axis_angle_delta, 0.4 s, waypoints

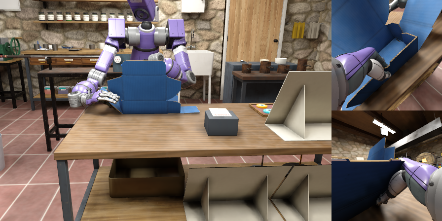R 599 -196 65, 13 91 -40, 73 19 66, 90, tips 15 -6 124, 21 99 125, 4 99 125, -12 100 122. L 468 -19 44, -12 1 -99, -94 32 11, 0, tips 15 -40 124, 20 -54 125, 5 -51 125, -12 -46 120. Base. Camera 1902 -138 416, -95 14 -29, 14 99 1

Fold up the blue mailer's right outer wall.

right position: -3.2 2.9 0.4; rotation: 0.17 0.98 -0.06 21.4; gripper: 9.0; index: 0.0 0.1 0.0; middle: 0.0 0.0 0.0; ring: 0.0 0.0 0.0
left position: 0.0 0.1 -0.6; rotation: 0.76 -0.13 -0.64 0.3; thumb: -0.2 -2.9 -1.4; index: 0.0 1.5 -0.7; middle: 0.0 0.8 -0.4; ring: 0.1 0.2 -0.1
base: 0.0 0.0 0.0
